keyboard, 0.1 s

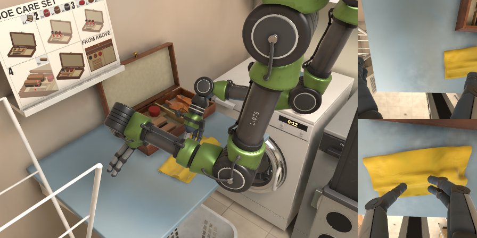R 44 869 1033, -5 100 3, 55 0 84, 42, tips 0 -30 146, 12 29 146, -12 29 147. L -145 785 855, -14 99 11, 71 2 71, 126, tips 0 103 127, 12 -101 129, -12 -101 130. Base. Camera 1815, 0 59 81, 100 1 0

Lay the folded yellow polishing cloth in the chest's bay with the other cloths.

R> d1 f8
